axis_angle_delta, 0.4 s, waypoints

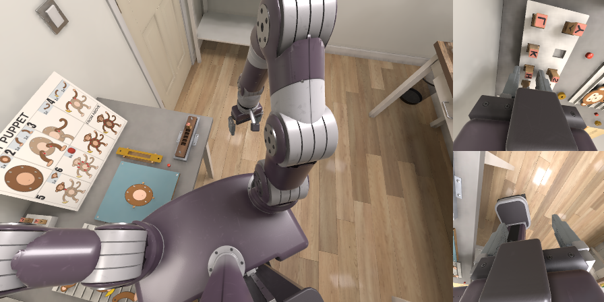R 332 -246 125, 0 0 -100, 0 -100 0, 94. L 257 647 52, 1 0 -100, -48 -88 0, 36. Base. Camera -3 -22 760, 38 -17 -91, -40 -92 0

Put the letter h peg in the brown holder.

right position: 0.0 0.0 0.0
left position: 0.0 0.0 0.0; gripper: 0.0
base: 0.0 0.0 0.0
